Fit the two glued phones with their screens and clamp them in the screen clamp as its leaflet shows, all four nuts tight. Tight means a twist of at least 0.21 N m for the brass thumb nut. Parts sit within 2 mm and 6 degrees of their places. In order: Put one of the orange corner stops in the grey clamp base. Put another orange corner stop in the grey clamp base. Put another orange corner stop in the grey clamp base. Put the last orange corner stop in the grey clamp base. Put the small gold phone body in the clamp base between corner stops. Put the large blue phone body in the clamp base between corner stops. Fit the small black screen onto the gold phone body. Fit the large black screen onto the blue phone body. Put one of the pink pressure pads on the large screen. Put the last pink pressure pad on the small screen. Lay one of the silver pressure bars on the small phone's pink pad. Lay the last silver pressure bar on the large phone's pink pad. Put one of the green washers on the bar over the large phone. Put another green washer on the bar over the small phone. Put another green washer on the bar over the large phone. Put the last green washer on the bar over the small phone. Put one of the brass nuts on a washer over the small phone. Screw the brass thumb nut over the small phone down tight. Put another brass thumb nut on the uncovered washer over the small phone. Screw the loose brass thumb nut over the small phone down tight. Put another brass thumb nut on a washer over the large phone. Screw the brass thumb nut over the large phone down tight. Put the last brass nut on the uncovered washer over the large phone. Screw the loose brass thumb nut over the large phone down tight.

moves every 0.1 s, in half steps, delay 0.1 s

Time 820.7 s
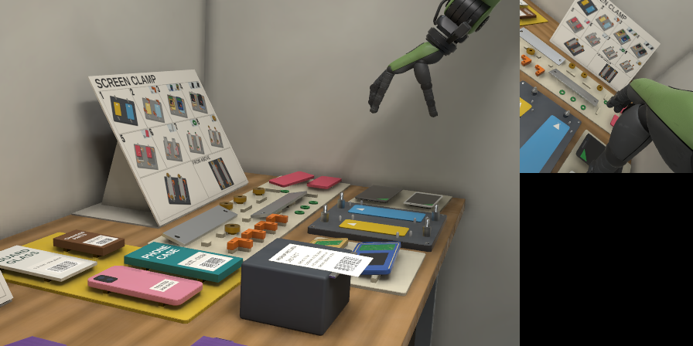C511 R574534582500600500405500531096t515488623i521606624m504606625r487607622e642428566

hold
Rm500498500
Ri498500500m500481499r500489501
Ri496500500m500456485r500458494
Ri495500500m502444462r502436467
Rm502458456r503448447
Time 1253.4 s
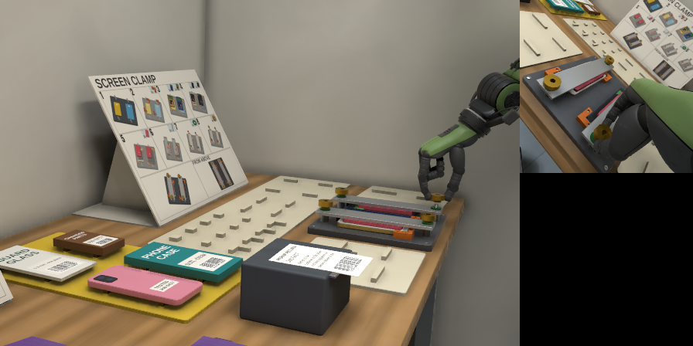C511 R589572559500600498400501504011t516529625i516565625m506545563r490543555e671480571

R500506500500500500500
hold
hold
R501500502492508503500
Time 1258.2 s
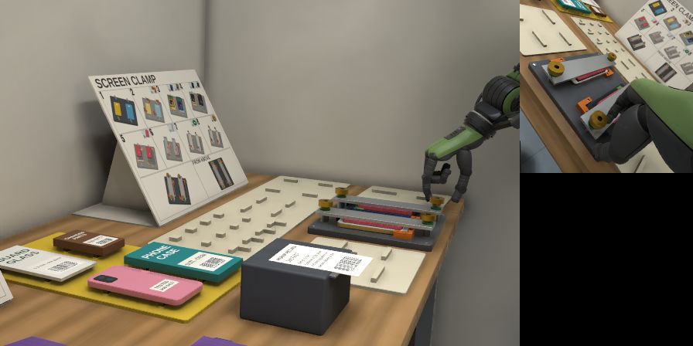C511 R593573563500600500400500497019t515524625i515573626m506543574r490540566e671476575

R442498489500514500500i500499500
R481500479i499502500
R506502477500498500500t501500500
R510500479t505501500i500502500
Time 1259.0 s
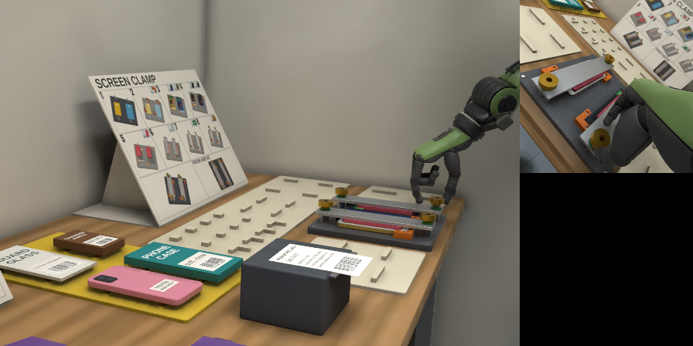C511 R587574559501600500400501504022t511519625i515570625m506543574r490540566e670483568

R480498477t507509499
R480498477500502500500t503510499
R487500485t500509499
Rt496502500
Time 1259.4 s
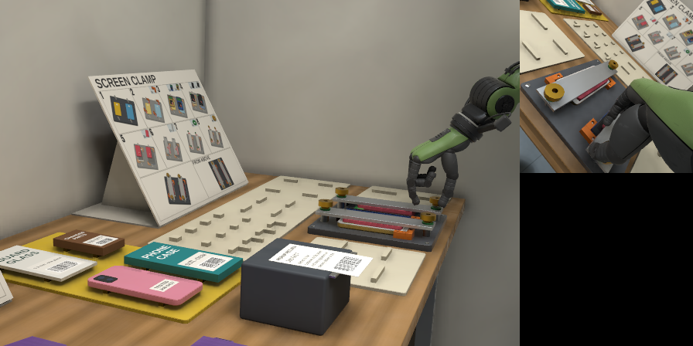C511 R583573554500600500400500505017t520524624i515570625m506543574r490540566e669486563

R502500499t495498500
hold
R507500500t498497500
R546500500500492500500
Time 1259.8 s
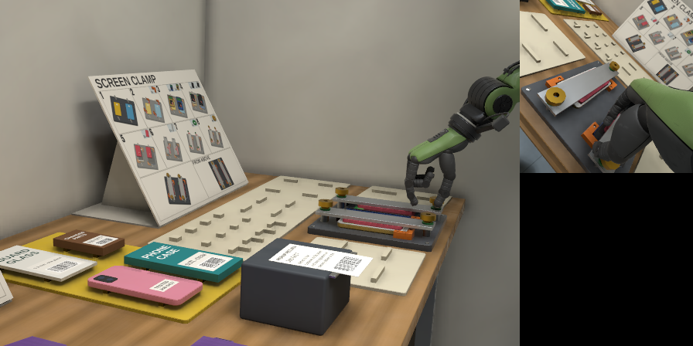C511 R583573554500600500400500505016t516525624i515570625m506543574r490540566e669487562

R582500500500486500500
R564500509
R518500519
R489500522
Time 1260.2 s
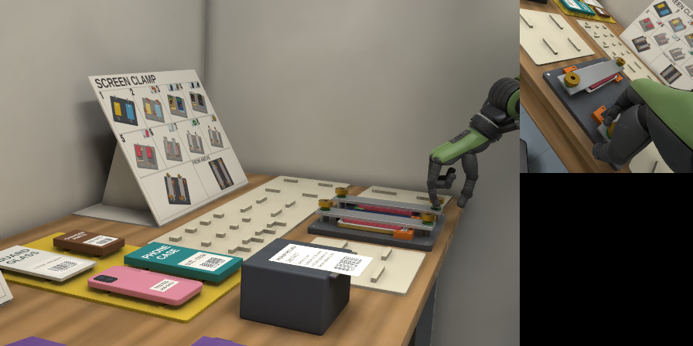C511 R594574554500600500400500499018t515524624i515570625m506543574r490540566e675480565

R484502523500502500500
R491504526
R498504526i498494499
R505504521i498492499
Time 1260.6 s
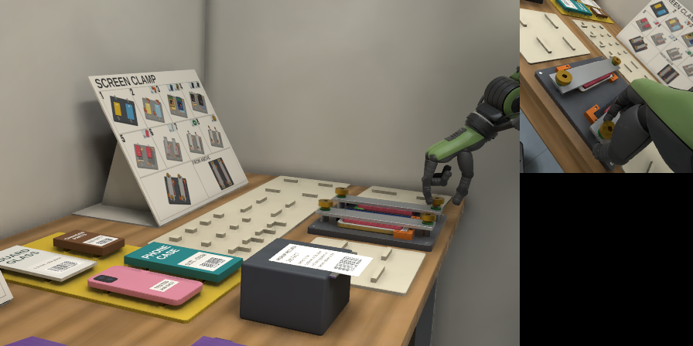C511 R592573557500600500400500499021t515524624i516575626m506543574r490540566e673479569

R510504518502498499500i499490499
R514504520i500489499
R508502526i501487498
R470502520500508500500i502487498
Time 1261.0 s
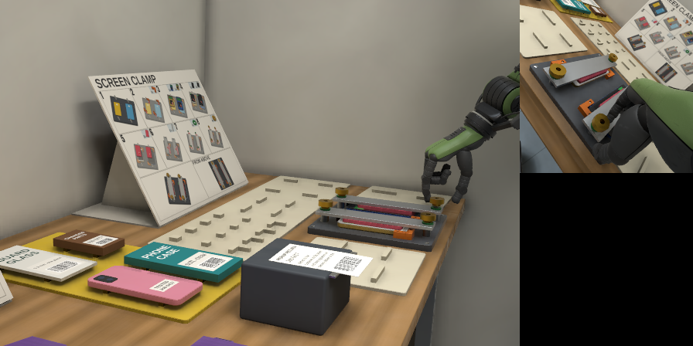C511 R593573562500600500400500498021t515523624i514575626m506543574r490540566e672477573

R432500507500518500500
R441500487i500502500
R477500477i500506501
R505500475500498500500
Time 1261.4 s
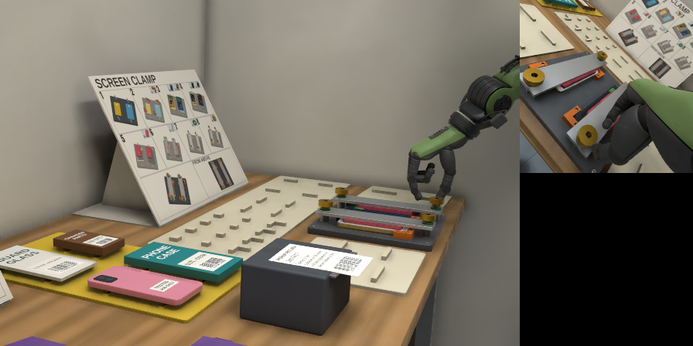C511 R585574563500600500400500506015t515523624i515564624m506543574r490540566e667482573

R510500479
R507500478t507502501
R499500477t508503501
R490500478t509504500
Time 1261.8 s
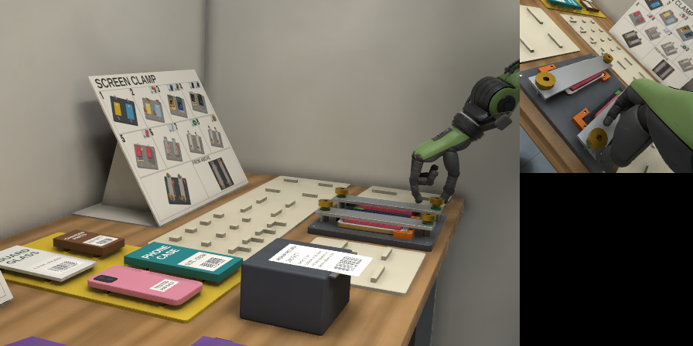C511 R587574560500600500400500505020t510521624i516569625m506543574r490540566e669483569

R484498480t508506500
R481498479t507509499
R487498477t504510499
R532500483500492500500t501510498
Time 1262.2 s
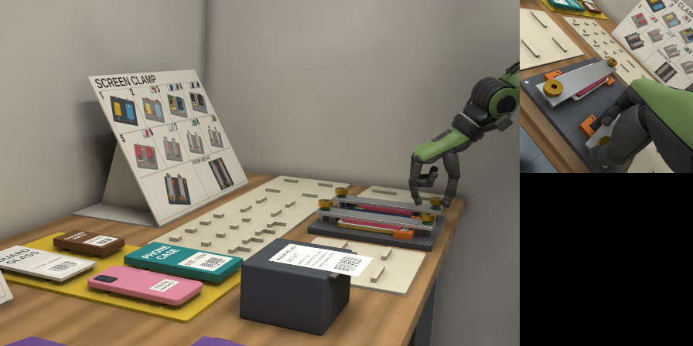C511 R585574555500600500400500505022t519519625i516569625m506543574r490540566e669485565

R576500494500486500500t497502499
R564500509t495498500
R521500520t496496501
R489500522500502500500
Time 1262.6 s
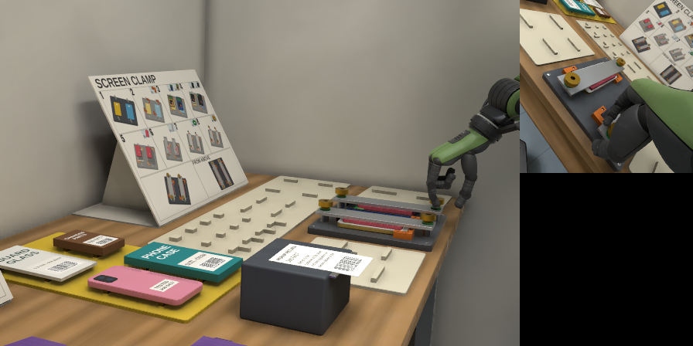C511 R594574554500600500400500499014t518527624i516569625m506543574r490540566e675480565

R483502521i498500500
R479504522499504498500
R478504517500506500500i498496500
R484502508i498495499
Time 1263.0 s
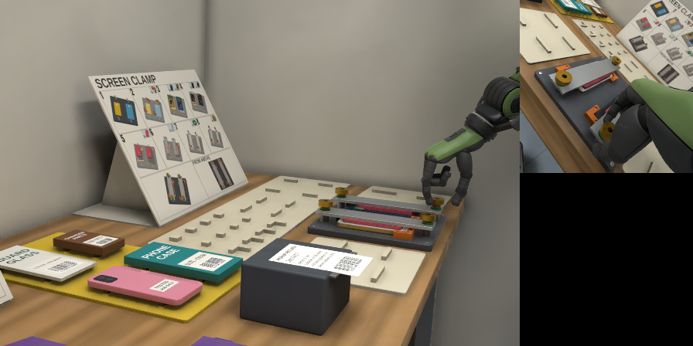C511 R591573557500600500400500500019t516524625i516573626m506543574r490540566e672480569

R491500501
Ri500499500
hold
hold
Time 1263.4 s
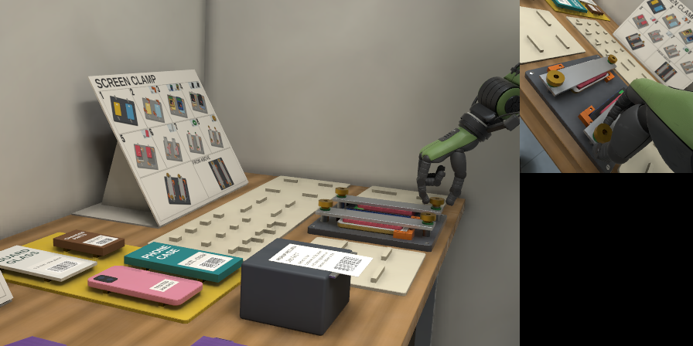C511 R589574558500600500400500502017t516524625i514569625m506543574r490540566e671481569

hold
hold
R500500500
hold
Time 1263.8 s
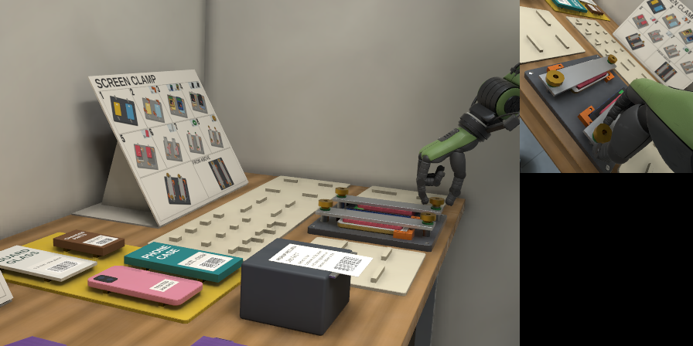C511 R589574559500600500400500502018t516524625i515570626m506543574r490540566e671481569

hold
R512502504500498500500
R523502509500496500500
R523500513500496500500
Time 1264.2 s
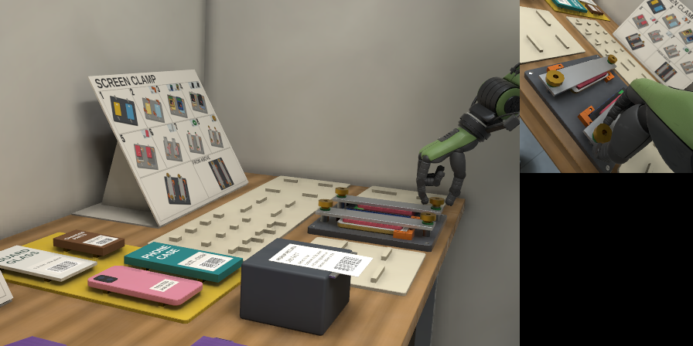C511 R590574559500600500400500502018t516524625i515570626m506543574r490540566e671481569

R520500515500496500500
R518502519502496499500i501495499
R511502524i501492499
R471502517500508500500i501492498
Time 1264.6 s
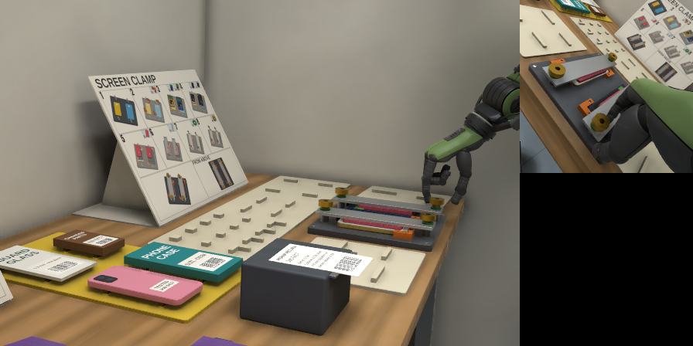C511 R593574562500600500400500498020t516524625i514575626m506543574r490540566e672477573

R432500507500518500500i501493499
R440498490i500500499
R480500477i500502501
R508500476500498500500
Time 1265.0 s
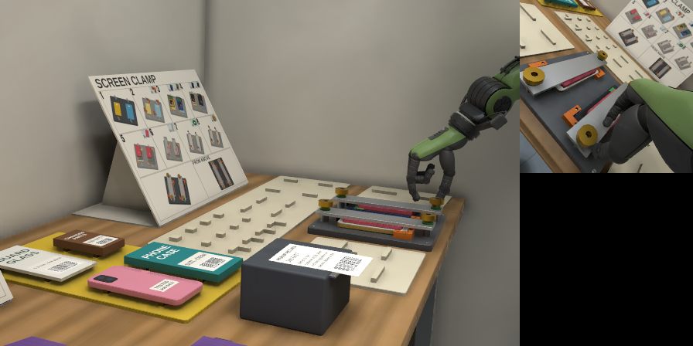C511 R585574564500600500400500506016t515524625i516567625m506543574r490540566e667482573

R511500478
R506500477t507500500
R499500477t508501500
R490498478t509503500
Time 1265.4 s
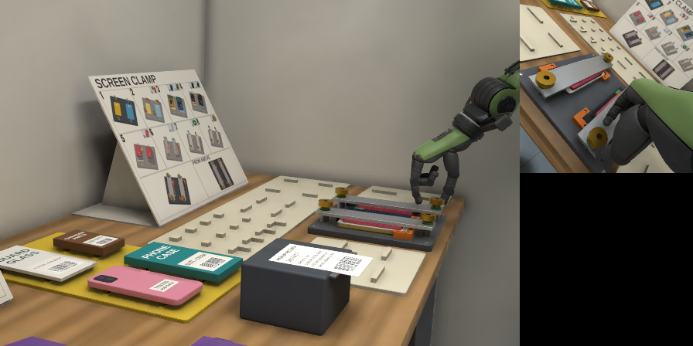C511 R587574560500600500400500505020t510521624i515570626m506543574r490540566e669483569

R485498481
R481498479t507508499
R487500477t504510499
R531500481500494500500t501510499
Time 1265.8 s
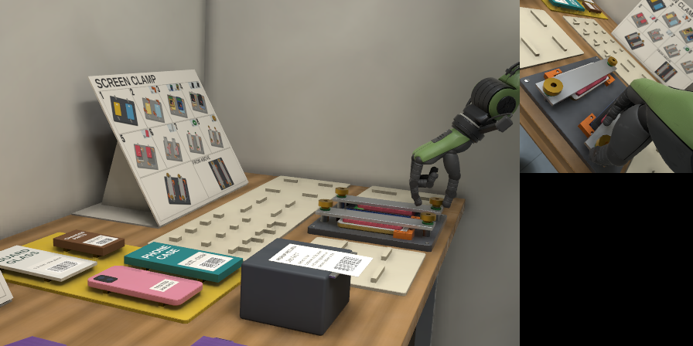C511 R585574556500600500400500505023t518518625i515570626m506543574r490540566e669485565

R575500493500488500500t498504500
R564500509500490500500t496498500
R521500520t496497500
R491500523t497497500
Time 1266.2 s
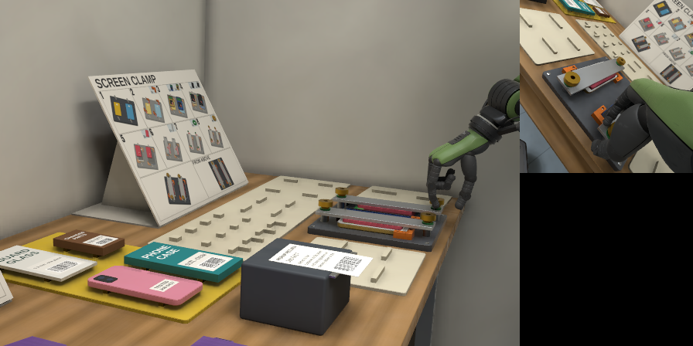C511 R594574554500600500400500499015t518527624i516570626m506543574r490540566e674480565

R487502523499502498500
R489504527i497496498
R498504526
R505504521500500500500i498491498
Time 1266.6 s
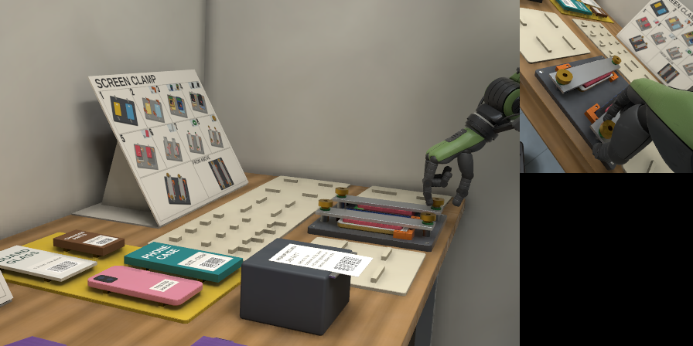C511 R592574558500600500400500500021t515524624i516576626m506543574r490540566e673479569

R510502518502498499500i499490498
R514502520502498499500i500488498
R509502523i501487498
R469504519500508500500i501487498
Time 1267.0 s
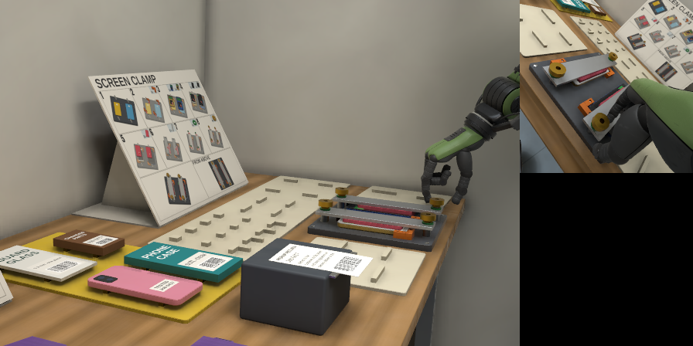C511 R593574562500600500400500499020t515524624i514575625m506543574r490540566e672477573

R431502508500518500500i501490499
R440500490i500501501
R480498477i500505501
R508500476500498500500i500506501
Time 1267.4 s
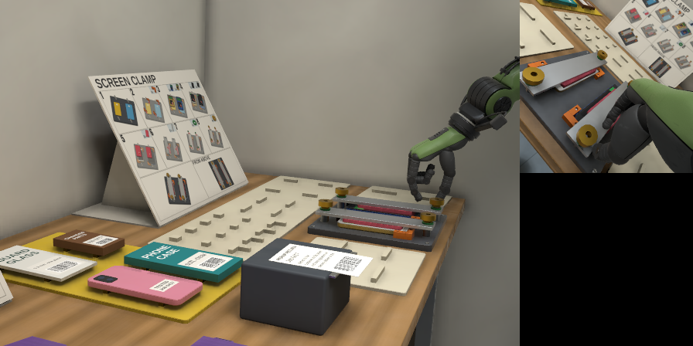C511 R585574564500600500400500506014t515524624i515563624m506543574r490540566e667482573

R510500479501496502500
R505500479t506501500
R499500477t507502500
R490500478t509503500
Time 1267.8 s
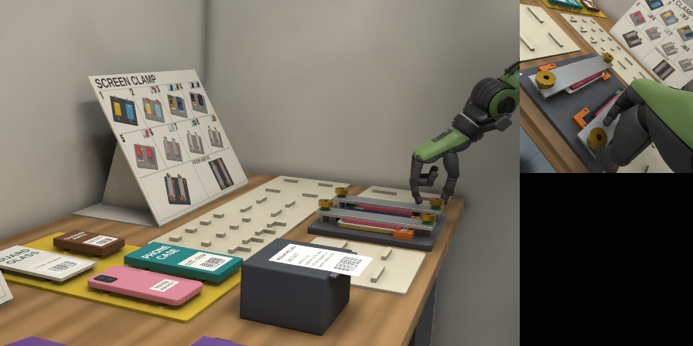C511 R586574560500600500400500504020t510521624i515569625m506543574r490540566e669483569

R485498479t509505500
R481498479498502501500t508508500
R487498477t504510499
R530498484500494500500t501510499
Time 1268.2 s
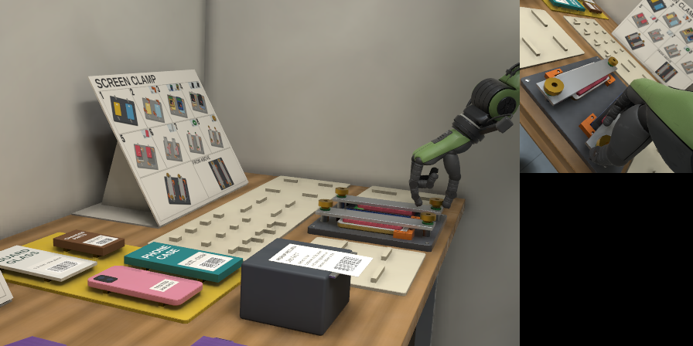C511 R585574556500600500400500505022t518519625i515569625m506543574r490540566e669485564

R576500494500486500500t497503499
R566500508t496498500
R521500520t496497500
R490500521500502500500i499500500
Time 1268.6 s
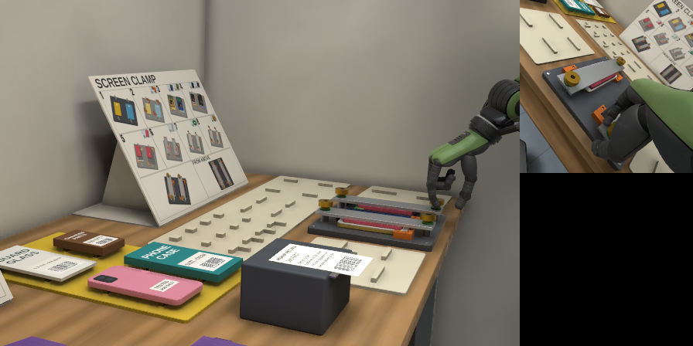C511 R594574554500600500400500499015t518526624i516570625m506543574r490540566e675480565

R482502524i498499500
R477504523501504497500t499499500i497496499
R476504519500506500500
R482504510500506500500i498494499
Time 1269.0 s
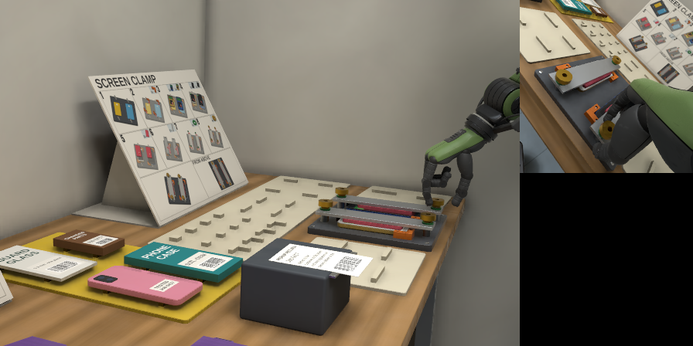C511 R591574557500600500400500500019t515524624i516574626m506543574r490540566e672480568

Ri499495499
hold
Ri500499500
R497500499
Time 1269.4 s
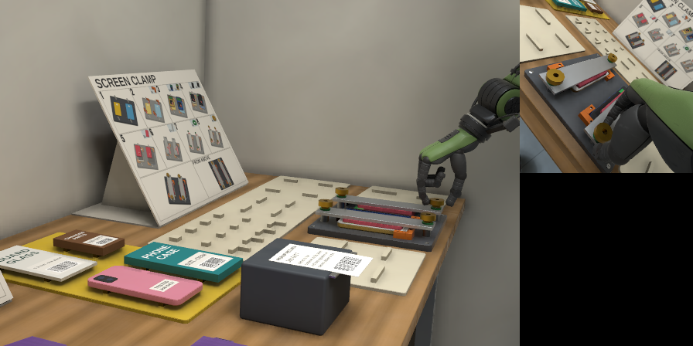C511 R589574559500600500400500503017t515524624i515569625m506543574r490540566e671482569

Ri500501500
R506498501500498500500
R518500505500496500500
R523500509500494500500
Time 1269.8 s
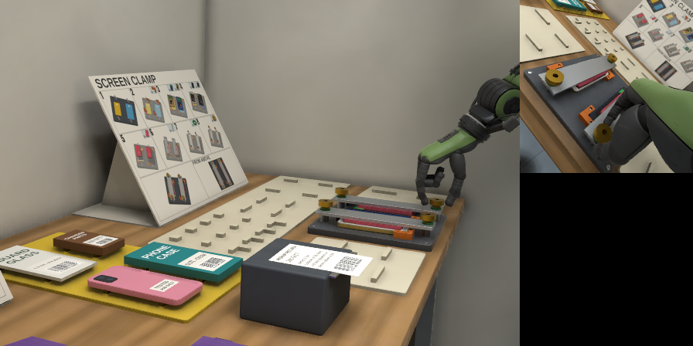C511 R589574559500600500400500502017t515524624i515569625m506543574r490540566e671481569

R521500513
R520502518500496500500i501496500
R520502525500496500500i501494500
R494502523500502500500i501492499
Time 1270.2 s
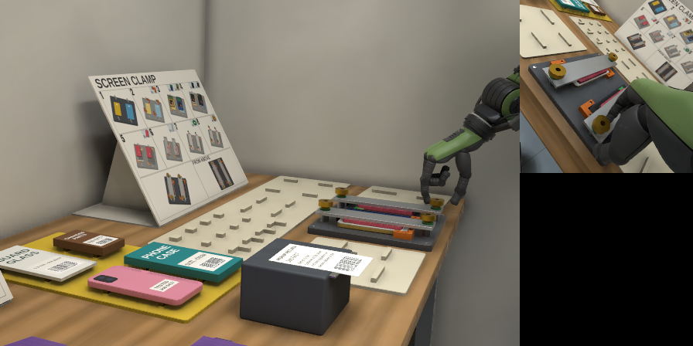C511 R593574561500600500400500499021t515524624i514576626m506543574r490540566e672478572

R447500514500514500500i501491499
R428500498500518500500i500497499
R459500482i500501500
R496500476502500499500
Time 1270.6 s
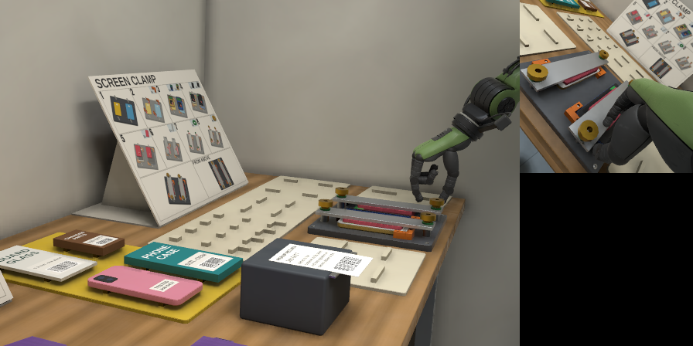C511 R586574564500600500400500506017t515524624i515568625m506543574r490540566e668482573

R511498478
R510498479500498500500t506501501
R503500476t508501501
R494500477t509502501
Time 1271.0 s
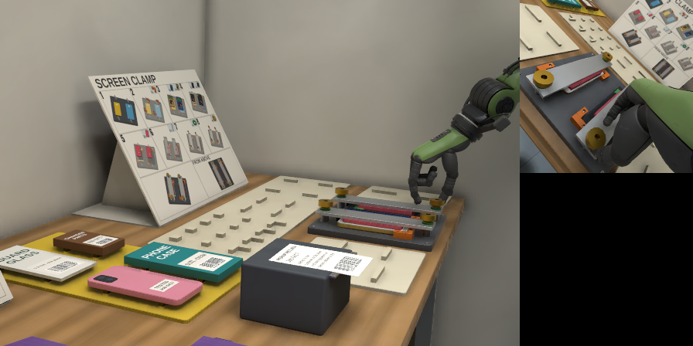C511 R586574560501600500400501505019t509522624i515569625m506543574r490540566e669483569

R488500479t509505500
R484498480t509507499
R480498477t506509499
R505498479499496503500t503510498
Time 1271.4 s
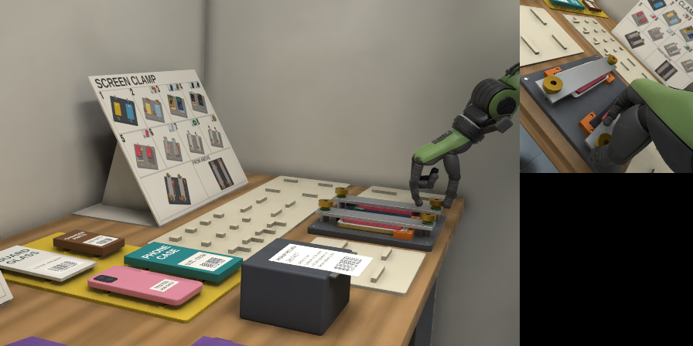C511 R585575556501600500400501505023t518518625i515569625m506543574r490540566e669485565

R559500487498490501500t500508499
R578500500500488500500t496500500
R542500515500494500500t495497500
R500500522
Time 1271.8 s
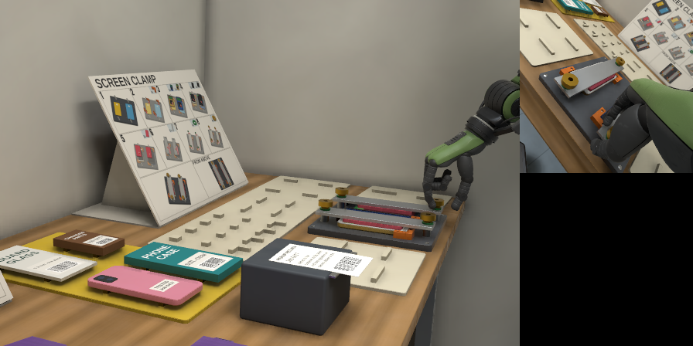C511 R593575554500600500400500500014t520527624i515569625m506543574r490540566e674481564

R487502523t498498500
R488504525501502497500i497498500
R495504525i498495500
R504504524i498493499
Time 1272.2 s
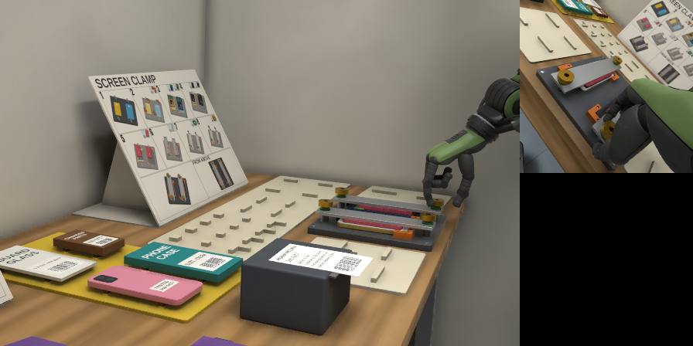C511 R592574557500600500400500500020t516524624i516575626m506543574r490540566e673480568

R509504520500500500500i499491498
R514504520500498500500i500489498
R516504523i501488498
R491502523502502499500i501488498
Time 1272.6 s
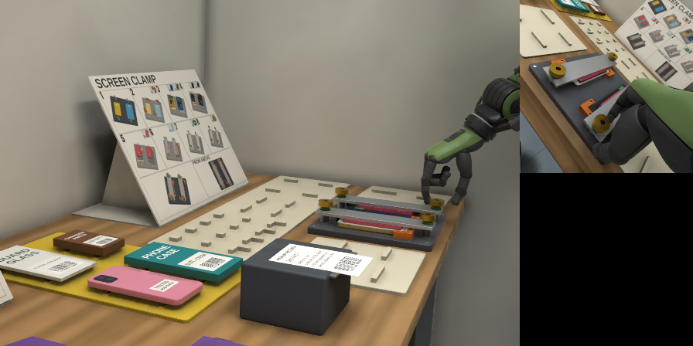C511 R593574561500600500400500499020t516524624i514576626m506543574r490540566e672478572

R447502514502514499500i501489498
R431500498500516500500i500498500
R459500482i500504501
R495500475500500500500i500506501
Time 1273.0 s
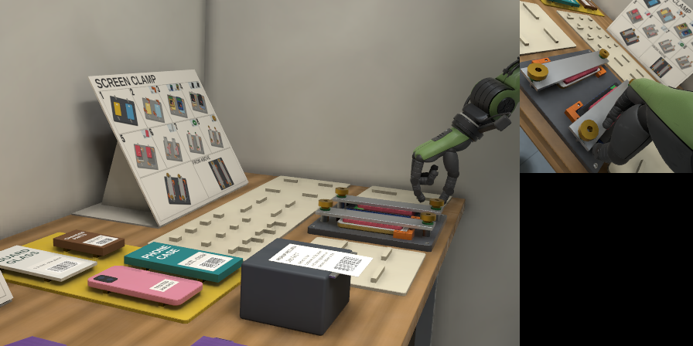C511 R586574564500600500400500506015t516524624i515564624m506543574r490540566e668482573

R509500477
R510500479500498500500
R503498479t507501501
R494498477t508502501
